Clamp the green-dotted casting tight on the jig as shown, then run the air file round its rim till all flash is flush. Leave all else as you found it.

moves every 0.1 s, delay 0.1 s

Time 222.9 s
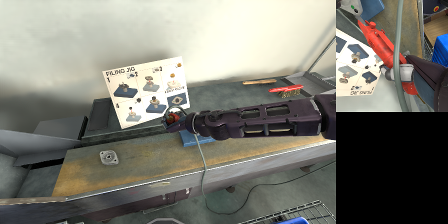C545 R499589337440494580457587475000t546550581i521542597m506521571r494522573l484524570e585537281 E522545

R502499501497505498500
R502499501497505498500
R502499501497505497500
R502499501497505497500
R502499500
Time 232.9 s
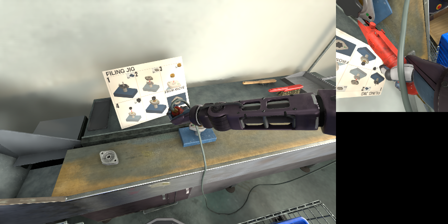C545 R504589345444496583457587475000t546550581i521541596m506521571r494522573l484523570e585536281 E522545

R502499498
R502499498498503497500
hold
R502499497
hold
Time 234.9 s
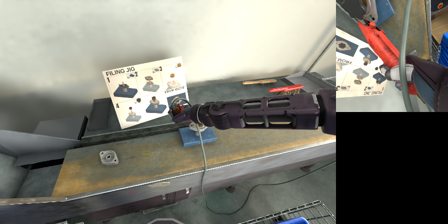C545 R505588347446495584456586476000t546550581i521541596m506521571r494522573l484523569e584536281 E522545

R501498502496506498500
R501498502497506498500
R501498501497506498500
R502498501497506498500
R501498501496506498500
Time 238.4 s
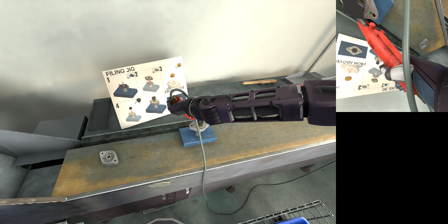C545 R507586356470497595445582485000t546550581i521541596m506520570r495522572l484523569e578534284 E522545

R502499499496505499500
R502498499496505499500
R502498499496505500500
R502498500496506500500
R502499500496506499500
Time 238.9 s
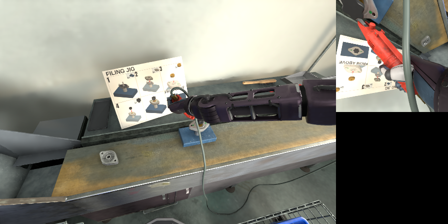C545 R508586357474497597442580487000t546550581i521541596m506520570r495522572l484522569e578534285 E522545

R501499500496506499500
R501499499496505499500
R501499499496505499500
R501499499495505499500
R501499500495506499500
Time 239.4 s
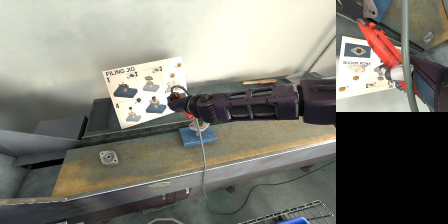C545 R508585359481498598440579490000t546550581i521541596m506520570r495522572l484522569e577534285 E522545

R501498500496506499500
R502498499496505499500
R502499499496505499500
R502499500496505499500
R501499500495506499500
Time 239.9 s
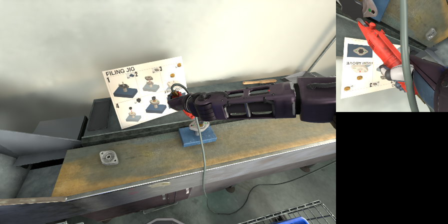C545 R509585361486498599438578493000t546550581i520541596m506520570r495522572l484522569e575534286 E522545

R501499499495506499500
R501499499496505500500
R502499499496505500500
R502498499496505500500
R502498499496505499500
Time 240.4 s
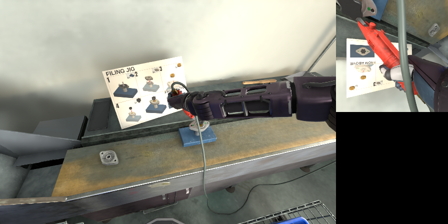C545 R510585363493498600436577497000t546550581i520541596m506520570r495522572l484522569e574534286 E522545

R501499499495505499500
R502499499495506499500
R502499499496506500500
R502499499496505500500
R501499499496505500500
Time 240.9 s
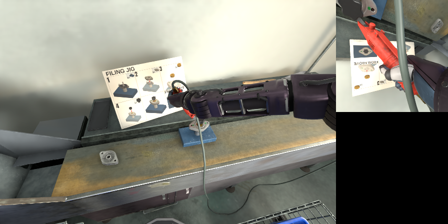C545 R511584364498499600435576500000t546549581i520541596m506520570r495522572l484522569e573533287 E522545

R501499499495505500500e493492501
R501499499495505500500
R502499499496505500500e494494501
R502499499496505500500
R502499499496505500500
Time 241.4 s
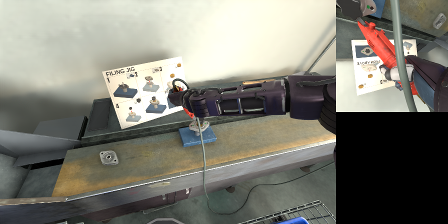C545 R512584366504499600434575503000t546549581i520541596m506520570r495522572l484522569e573535287 E522545

R502499499496505500500
R502499499496505500500
R502499499496505500500
R502499499496506500500
R502499499496505500500
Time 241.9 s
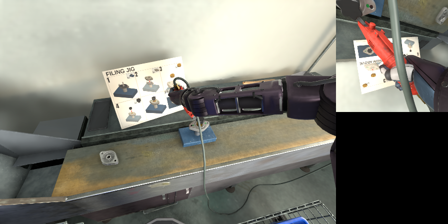C545 R514584367509499600433574507000t546550581i520541596m506520570r495522572l484522569e572535288 E522545

R502499499496505500500
R502498499495505500500
R502498499495505500500
R502498499496505500500
hold
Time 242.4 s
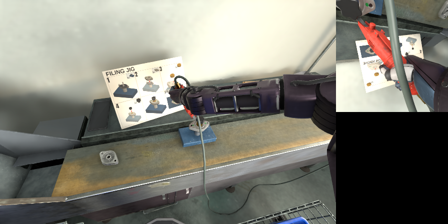C545 R515583369516500599432572511000t546550581i520541596m506520570r495522572l484522569e571535288 E522545

hold
hold
hold
hold
hold
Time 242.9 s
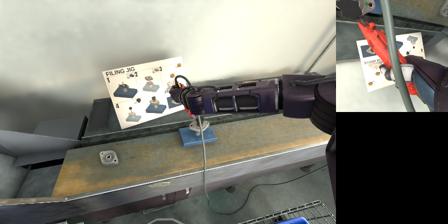C545 R515583369517500599432572512000t546550581i520541596m506520570r495522572l484522569e571535289 E522545

hold
hold
R500499497495503499500
R501499499495504499500
R502499500495505499500e492492501
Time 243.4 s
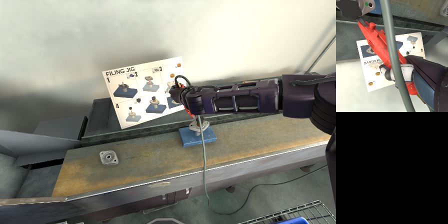C545 R515583369518500598432572512000t546550581i520541596m506520570r495522572l484522569e570535289 E522545

R503499500495505499500e494495501
R503498500495505499500e495497501
R503498500495505500500
R503499499495505500500
R502499498495505500500
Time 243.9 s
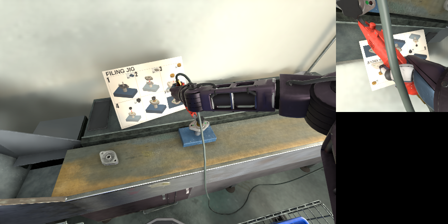C545 R517583371523502597432572515000t546550581i520541596m506520570r495522572l484522569e569536289 E522545

R502499498496505500500
R503498498496505500500
R503499498496505500500
R503499499495505500500
R502499498495505500500
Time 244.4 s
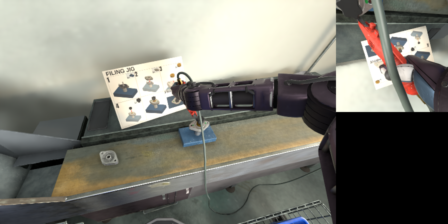C545 R519583372529502596432571519000t546549581i520541596m506520570r495522572l484522569e569536290 E522545

R502498498496505501500
R502498498496505501500
R502499498496505501500
R502499498496505501500
R502499498496505501500
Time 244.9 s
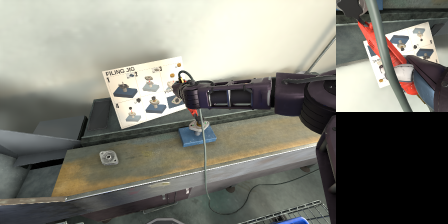C545 R520582373534502594432570523000t546549581i520541596m506520570r495522572l484522569e568536290 E522545

R502499498496505501500
R502499497496505501500
R502499497496505501500
R502498498496505501500
R502498498496505501500
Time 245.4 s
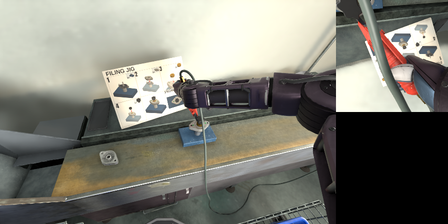C545 R522582374540503591433569528000t546549581i520541596m506520570r495522572l484522569e567537290 E522545

R502498497496504502500
R502499497496504502500
R502499498496505502500
R502499498496505501500
R502499497496505501500
